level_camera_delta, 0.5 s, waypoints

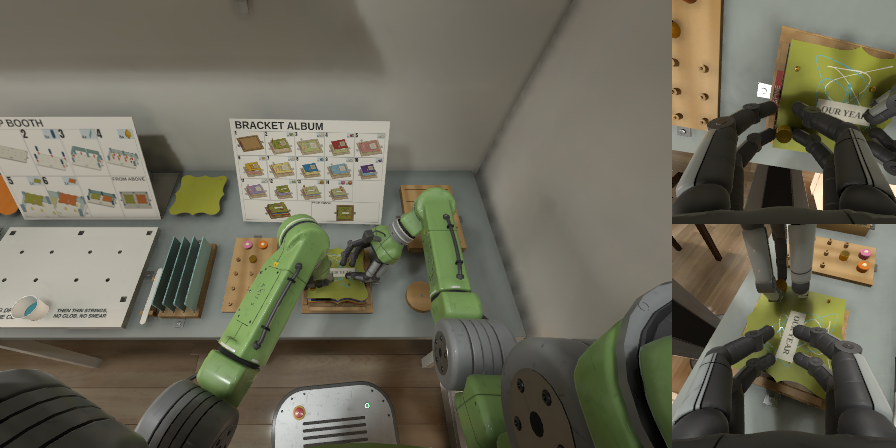R 40 707 325, -67 71 -23, -34 -1 94, 20, tips 19 -18 147, 18 18 147, -18 19 147, -18 -19 147. L -63 715 303, -2 99 14, 98 0 18, 15, tips 18 15 146, 18 -16 146, -18 -17 147, -18 18 147. Base. Head -5 57. Camera 784, 0 84 55, 100 0 0

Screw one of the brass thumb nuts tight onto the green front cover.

R500505497499500500501t500500500i500501500m500502500r500495502 L509501500500560500485t500490495i500517493m500519491r500481492 B500500500 E501500
